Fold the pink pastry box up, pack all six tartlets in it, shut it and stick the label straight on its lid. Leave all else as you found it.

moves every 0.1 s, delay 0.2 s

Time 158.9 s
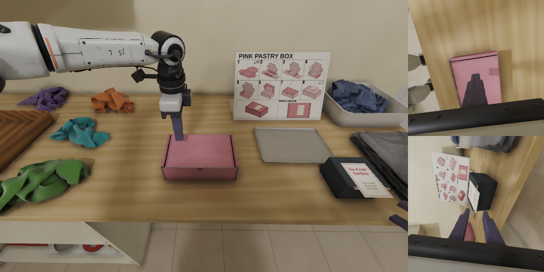C543 R618604295467532589500594466034e630508244 L481596349500600500501500600000e426517299

R500500499
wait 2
R500501501500500500495
R501506510
R502510520500500500492
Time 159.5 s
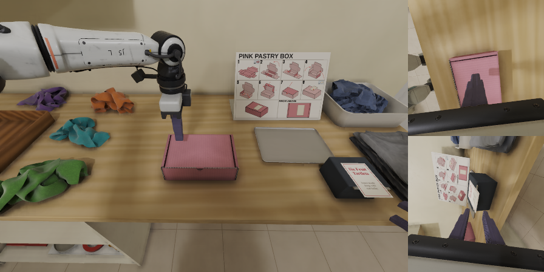C543 R618604294467532589499594466034e630508244 L481596349500600500501500600000e426517299

R502509523
R501506522
R500503520
R500501518500500500474e500501503
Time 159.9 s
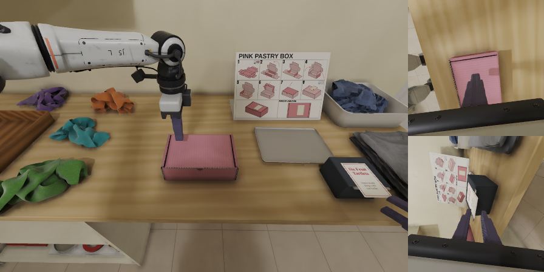C543 R619607303467532589499594466026e632511242 L481596349500600500501500600000e426517299

R500501511
L500500500
R501507502
hold
